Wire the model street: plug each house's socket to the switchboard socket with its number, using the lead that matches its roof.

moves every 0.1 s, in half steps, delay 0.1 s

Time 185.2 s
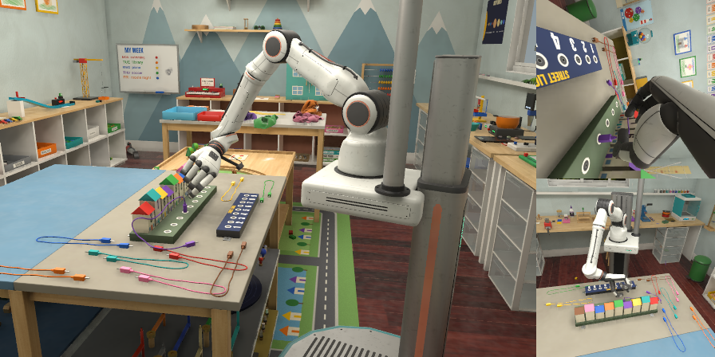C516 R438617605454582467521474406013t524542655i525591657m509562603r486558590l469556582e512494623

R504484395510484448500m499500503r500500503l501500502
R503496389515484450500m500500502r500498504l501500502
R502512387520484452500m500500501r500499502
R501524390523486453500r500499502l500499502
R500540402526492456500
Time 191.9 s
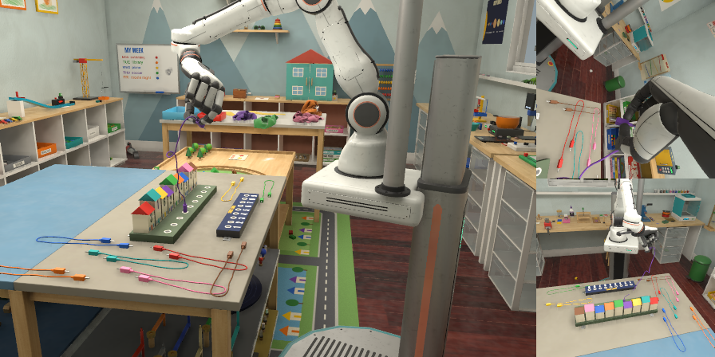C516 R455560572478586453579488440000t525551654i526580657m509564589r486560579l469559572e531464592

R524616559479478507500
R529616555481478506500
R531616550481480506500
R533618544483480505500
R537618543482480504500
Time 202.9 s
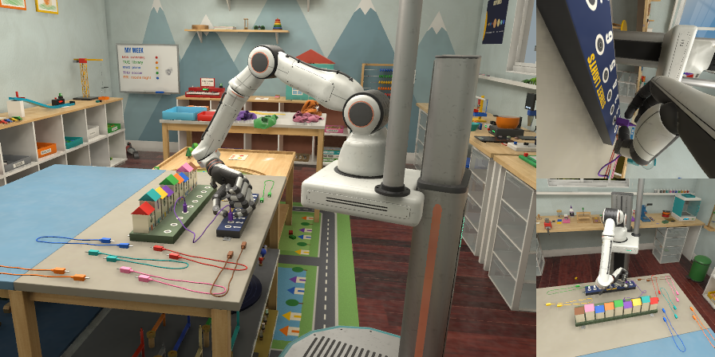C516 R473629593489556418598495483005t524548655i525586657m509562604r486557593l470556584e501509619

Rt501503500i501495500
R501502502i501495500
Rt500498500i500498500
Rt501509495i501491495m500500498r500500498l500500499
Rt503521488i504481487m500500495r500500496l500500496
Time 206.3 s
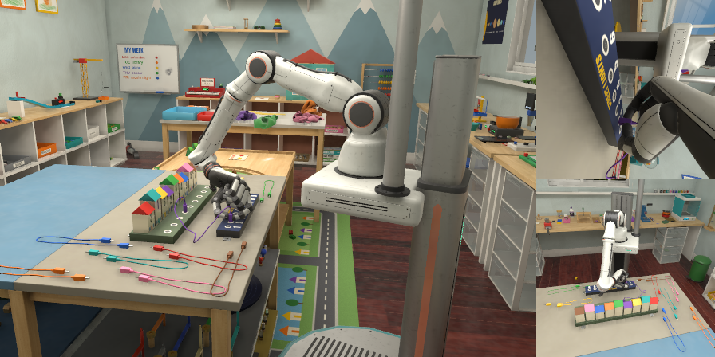C516 R473632593492558419598489483000t521554653i526581656m509564589r485561579l469559572e499513619

hold
hold
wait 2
R499498503
hold
hold
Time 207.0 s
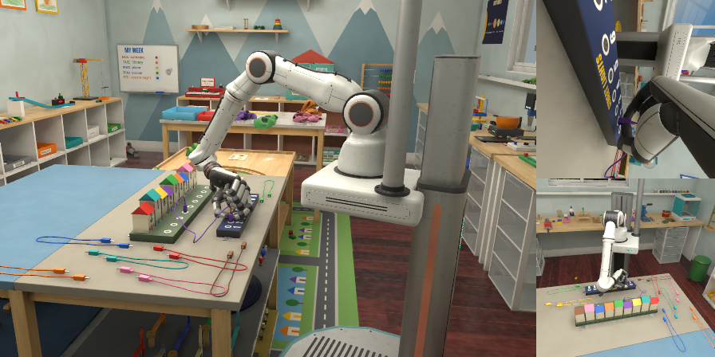C516 R473632593492558419598489483000t522554653i526580656m509564589r485561579l469559572e499513619

R499502503500498500500t503514493i503485492
R497506503t499500500i500499500
Rt500499500i500501500
R499504503500502500500t501498500i500501500
R498502501t501498500i500501499
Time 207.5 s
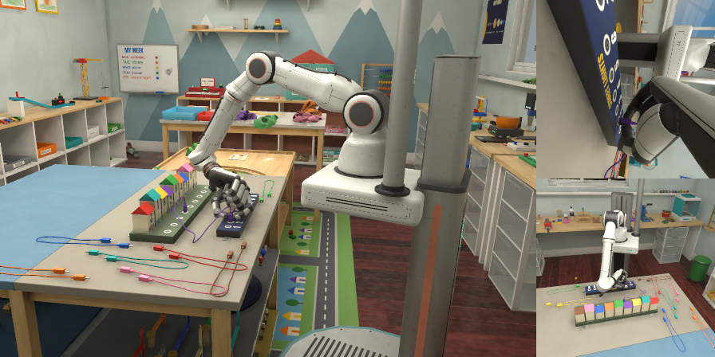C516 R473632593493558419598489484000t521552653i526583657m509564589r485561579l469559572e499513619

R500496504500502500500t501497500i500502499
R500476520501504502500t501494501i499506500m500499506r500498505l501498504
R504456538502510504500t502495501i499506500m500499508
R504438540507522501500i499504500m500501510r500497510l501497508
R504432529513534494500t502499501i500501500m500500509r500499506l500499505
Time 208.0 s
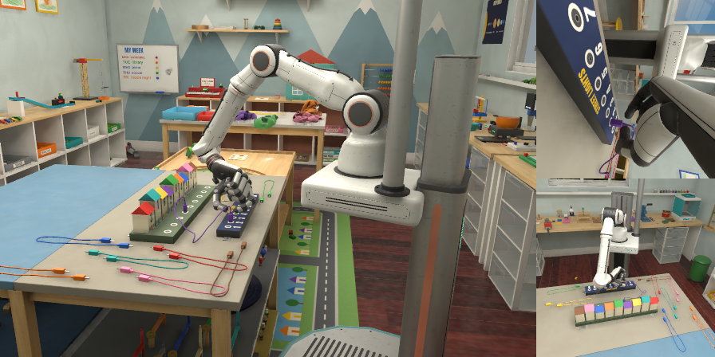C516 R473623599484560421596492474009t523546654i525589656m509563596r486559585l469557577e505504622

R500436520517544488500i500499500m500499508r500500505l500500505
R500448515518550486500r500500503l501500502
R499458513515552485500r500500503l501500502
R498464516514554483500m500500502r500500503l501500502
R496468521512554484500r500499502l501500502
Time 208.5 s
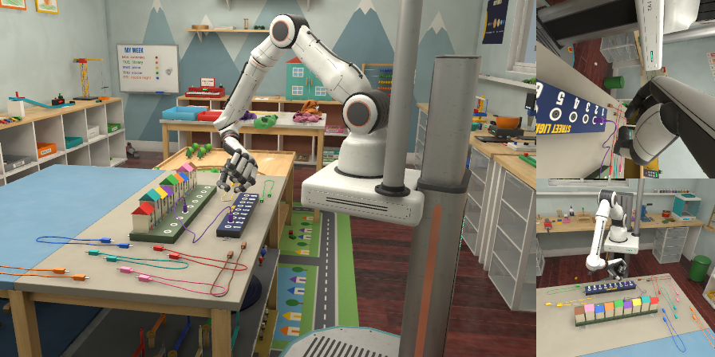C516 R472610604461575446572489432009t524545655i525589656m509562604r486558592l469556583e520482620

R495472524512552484500r500499502
R494478527510554483500l501499501
R495482528510554483500
R495486533508554483500
R494490536508554483500
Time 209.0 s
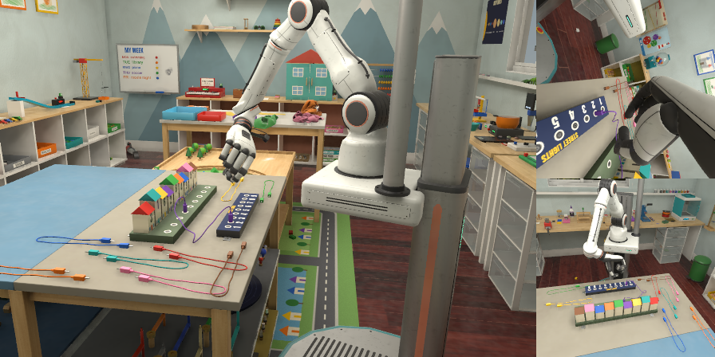C516 R470604612455586477528489404009t524545655i525589656m509562605r486557594l470555584e533470616

R494494540506556484500
R493496543504556485500
R494498544503556483500
R492498545502556484500
R492498547502556486500
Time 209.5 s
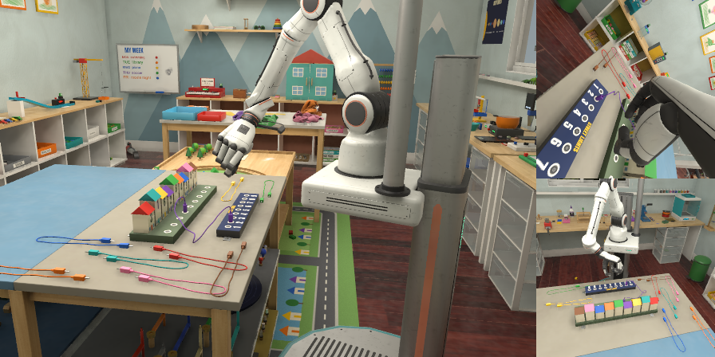C516 R469603625464593503473493404009t524545655i525589656m509562605r486557594l470555584e541465612

R492500547502554486500
R491502548501554488500
R491502550500556489500
R492502552498558490500
R491500550498558490500
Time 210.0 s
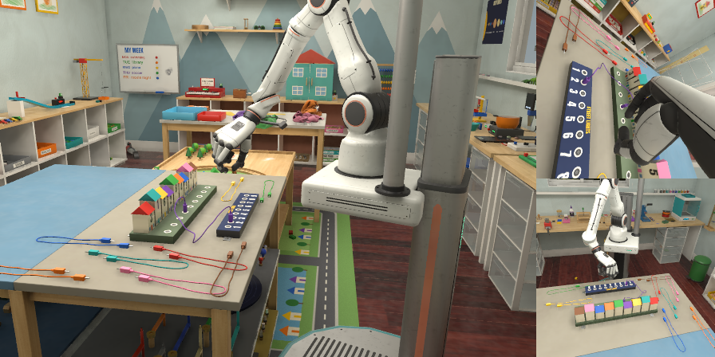C516 R468603639482597516428498431009t524545655i525589656m509562605r486557594l470555584e545462609

R491500550499556492500
R491502550499556492500
R492502552498558495500
R491500550498556496500
R492500552498558496500
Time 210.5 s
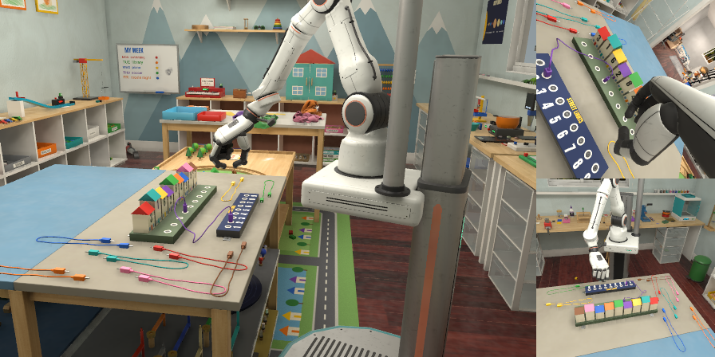C516 R468604652499598518402503478009t524545655i525589656m509562605r486557594l470555584e546461607

R492500552497558497500
R491500550497556499500
R491500550498554501500
R492500545498550501500
R492500541498544501500
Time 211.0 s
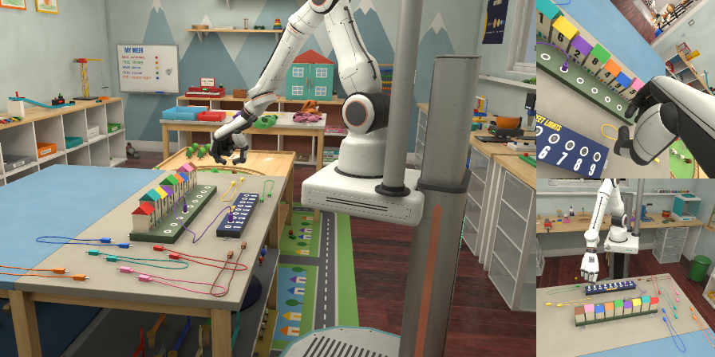C516 R467604664507599512405504530009t524545655i525589656m509562605r486557594l470555584e544461607

R493498534501534502500
R492496527501526502500
R493496523501524502500
R494498525501524502500
R494498527501528502500
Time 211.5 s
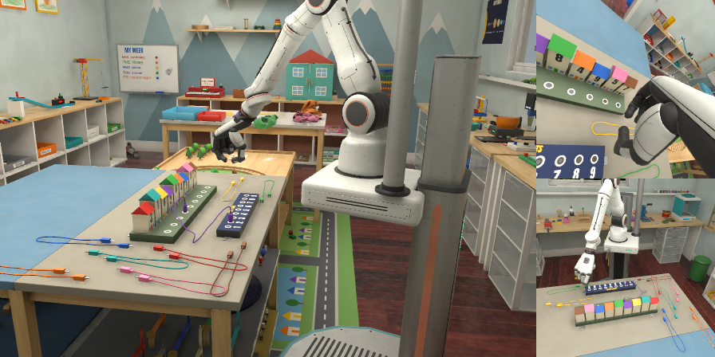C516 R467604670508599508417502555009t524545655i525589656m509562605r486557594l470555584e542462607

R494498531499532503500
R494498536500536504500
R493500538500540504500
R493500543501546506500
R493500549501554508500
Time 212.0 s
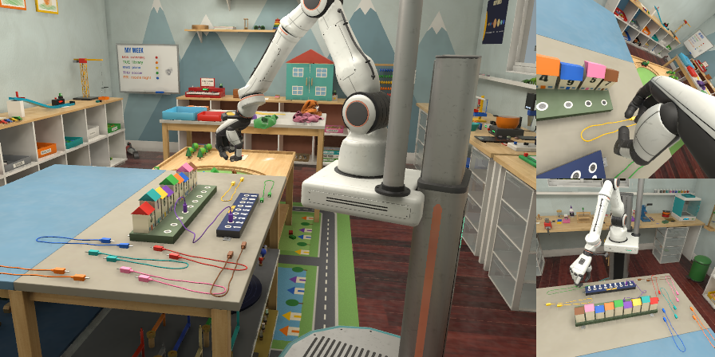C516 R466604679506600504442500582009t524545655i525589656m509562605r486557594l470555584e538464609

R494500551502556510500
R492500552503556512500
R491502550505558511500
R491502550506556513500
R491504550508556512500
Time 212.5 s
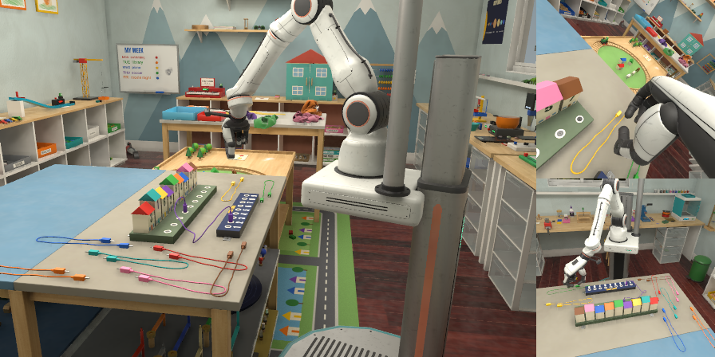C516 R464603692497600506492494600009t524545655i525589656m509562605r486557594l470555584e531470612

R493506549508556514500
R492506547508556514500
R492506547508556514500
R492510545509556516500
R493514543511556515500
